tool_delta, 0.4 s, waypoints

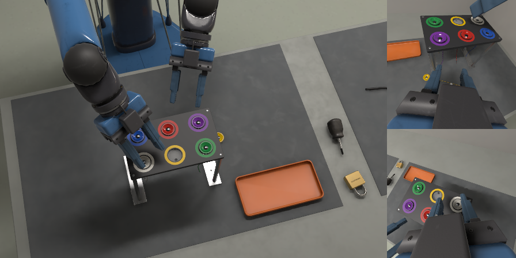R -61 909 347, 47 75 -45, -69 0 -72, 44. L 16 979 504, -13 58 -80, -99 0 17, 47. Camera 1128, 3 91 40, 100 -3 0

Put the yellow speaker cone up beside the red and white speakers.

R513486482491516508500 L469443519460480535500
